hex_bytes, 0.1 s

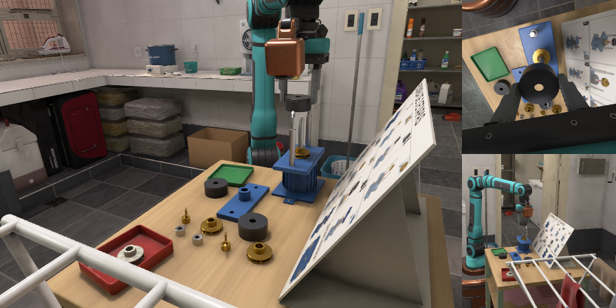R 142 141 689, -1 100 0, 88 1 -48, 57. Camera 1170, -2 36 93, 100 5 0

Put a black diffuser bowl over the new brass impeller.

80380C80C800800800924
